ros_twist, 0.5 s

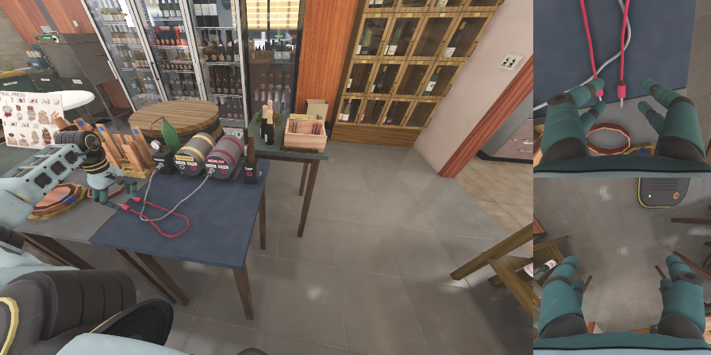R 384 -381 333, 0 0 -100, 0 100 0, 112, tips 19 -66 131, 19 66 131, -19 66 131, -19 -66 131. L 280 692 68, 0 0 -100, -100 -6 0, 46, tips 19 31 131, 19 -31 131, -19 -32 131, -19 31 131. Base. Head 27 40. Camera 127 40 530, 68 35 -64, 45 -89 0

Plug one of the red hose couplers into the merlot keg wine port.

right_twist: {linear: {x: 0.000, y: 0.000, z: 0.000}, angular: {x: 0.00, y: 0.00, z: 0.00}}
right_gripper: {position: 0.112}
right_thumb: {thumb_x: 0.000, thumb_y: 0.000, thumb_z: 0.000}
right_index: {index_x: 0.000, index_y: 0.000, index_z: 0.000}
right_middle: {middle_x: 0.000, middle_y: 0.000, middle_z: 0.000}
right_ring: {ring_x: 0.000, ring_y: 0.000, ring_z: 0.000}
left_twist: {linear: {x: 0.001, y: -0.002, z: -0.069}, angular: {x: 0.00, y: 0.00, z: 0.00}}
left_gripper: {position: 0.032}
left_thumb: {thumb_x: 0.000, thumb_y: -0.017, thumb_z: 0.000}
left_index: {index_x: 0.000, index_y: 0.017, index_z: 0.000}
left_middle: {middle_x: 0.000, middle_y: 0.017, middle_z: 0.000}
left_ring: {ring_x: 0.000, ring_y: -0.014, ring_z: 0.000}
cmd_vel: {linear: {x: 0.000, y: 0.000}, angular: {z: 0.000}}
head: {pan: 0.00, tilt: 0.00}
